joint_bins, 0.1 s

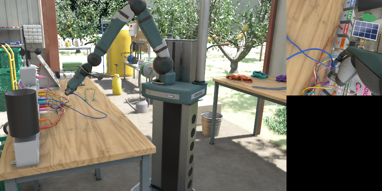R joints 45 19 127 -10 -70, 406 -386 135, -12 -68 -72, 96 9 -25, 1, tips 19 35 107, 18 58 108, 7 45 63. Torso joints 657. Base. Camera 1286 722 482, -79 -55 -25, -57 82 1

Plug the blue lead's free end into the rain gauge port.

119 125 133 127 126 0 128 128 128 128 128 128 128 128 128 128 128 128 128
